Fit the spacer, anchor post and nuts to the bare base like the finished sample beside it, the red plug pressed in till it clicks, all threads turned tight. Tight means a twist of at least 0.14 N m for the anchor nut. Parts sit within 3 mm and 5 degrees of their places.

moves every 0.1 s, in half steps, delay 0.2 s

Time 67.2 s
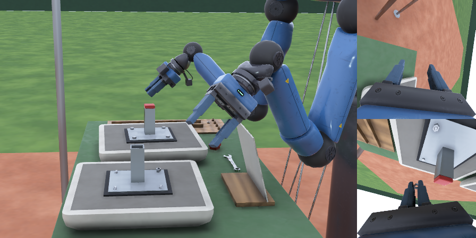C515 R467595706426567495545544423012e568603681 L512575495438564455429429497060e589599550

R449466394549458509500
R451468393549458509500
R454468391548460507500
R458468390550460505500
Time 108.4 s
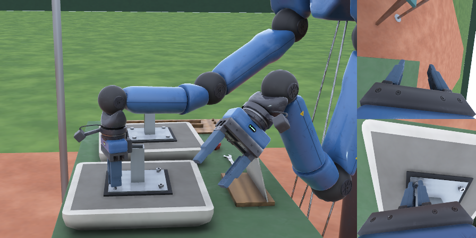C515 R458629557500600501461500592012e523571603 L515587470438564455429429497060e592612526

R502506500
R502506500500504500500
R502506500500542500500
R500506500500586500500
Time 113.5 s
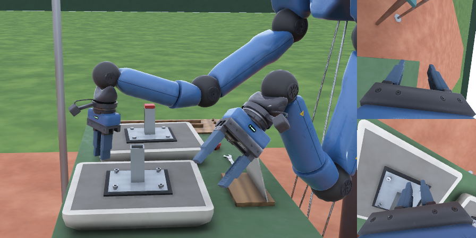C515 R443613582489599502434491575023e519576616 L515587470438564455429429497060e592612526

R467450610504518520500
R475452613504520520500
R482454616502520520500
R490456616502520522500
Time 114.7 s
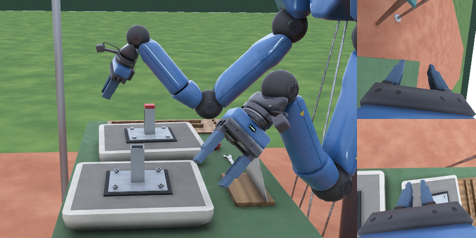C515 R441586658447583520487469594023e529595649 L515587470438564455429429497060e592612526

R565488603498520521500
R565490603498518521500
R565490603498516521500
R558490601499514516500
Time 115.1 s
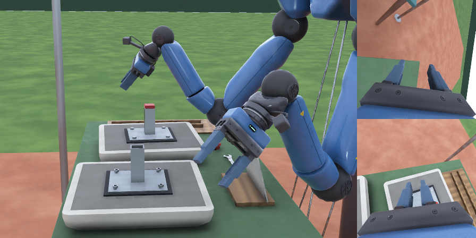C515 R454582681438573527506470595023e541604658 L515587470438564455429429497060e592612526

R544490591498512513500
R527492574500508510500
R514494550501504506500
R506494529500502502500
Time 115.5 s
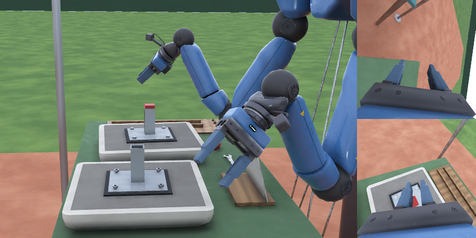C515 R466580702432566532519473595023e549607666 L516587470438564455429429497060e592612526

hold
hold
hold
hold
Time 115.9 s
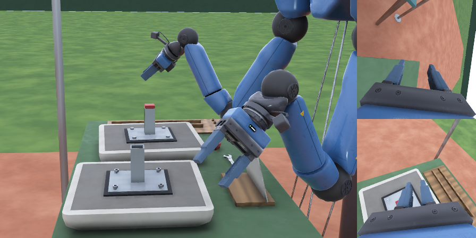C515 R467579708431564533521474594023e549607668 L515587470438564455429429497060e592612526

hold
hold
R500500498
R499500496
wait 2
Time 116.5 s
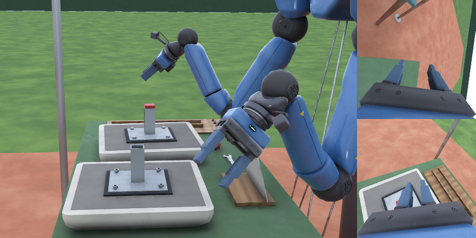C515 R467580707431564533521473594023e549607668 L515587470438564455429429497060e592612526

hold
R502496500 L500496500
R502486500e502488500 L500486500e500486500
R500470500e502470500 L500470500e502470502
R500456502e500458500 L502456500e500458500
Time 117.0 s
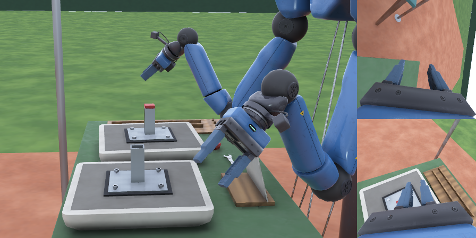C515 R467578707431564533521473594023e549606668 L515586470438564455429429497060e592611526

R502448502e494454503 L502448500e495454497
R502448500e494454503 L500448500e493454495
R500454500e498458500 L500454500e498458498
R498458500e500460500 L500460500e500460500
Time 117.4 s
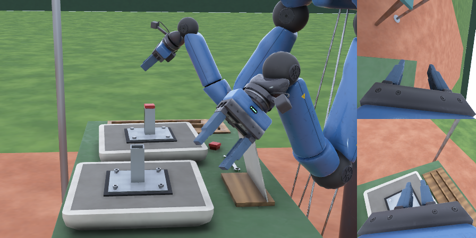C515 R467567707431564533521473594023e548596668 L516575470438564455429429497060e591601525

R500462500e502462498 L500462500e502460502
R500460500e502462498 L500460500e502460502
R500464500e506462497 L502464502e505462503
R500478500e509472494 L502478500e509470506
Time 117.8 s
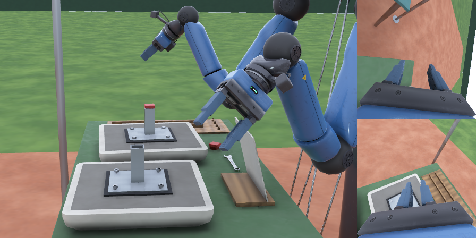C515 R467559707431564533521473594023e548587668 L515566470438564455429429497060e591592525

L500492500
hold
R500498500
hold
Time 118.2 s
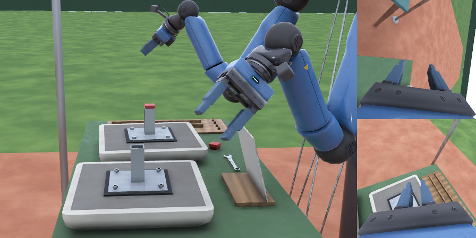C515 R467556707431565533521473594023e549583668 L516564470438564455429429497060e592588526

hold
R496508480509490494500 L498504509504496501463
R492520459522476486500 L496510519509492504500
R483532436537458472500 L488522533518486509500
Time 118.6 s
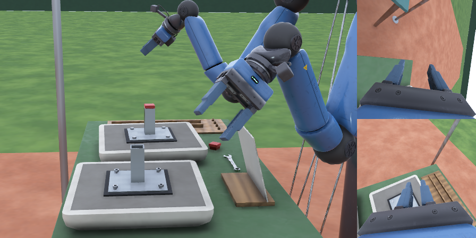C515 R466557705431565533517471594023e549583667 L515564471438564455430429495060e592588526

R476540419552442463500 L481532547527476513500
R473544416557434458500 L476544556536466515500
R475540423555430459500 L477550558542460518500
R476534431553426459500 L478548555547458519500
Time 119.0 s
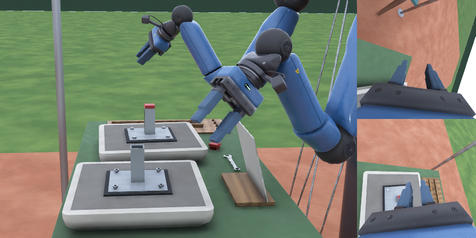C515 R462565689436570531471441575023e549585659 L511571480440567457439426470033e594590532

R477532435553424459500 L480544553546456517500
R479530437552424461500 L481542551546454515500
R482530438550422462500 L483540548545452514500
R482528440548420462500 L485536548545450514500
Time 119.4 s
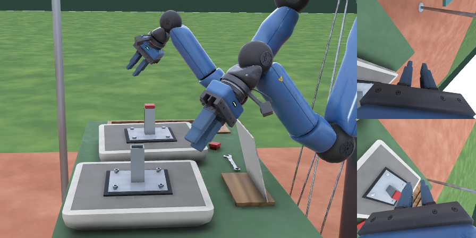C515 R457573675443578526424438518023e546584653 L507581492444573461466438429023e595591536

R484526440546418465500 L485534548545450512500
R487526441544416465500 L487532547543450510500
R487524443542416465500 L489530547540448508500
R489522443541416468500 L489530547540446508500
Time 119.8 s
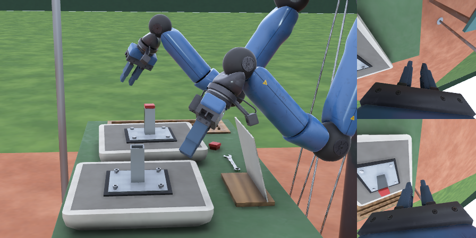C515 R453579661451584522421467448023e543582649 L503589502451581467503464407023e593591538

R491524443537414468500 L489530547540446506500
R491524443535412469500 L489528547538446505500
R491522443535410471500 L489528547535444503500
R493522442533408471500 L489530549535442503500
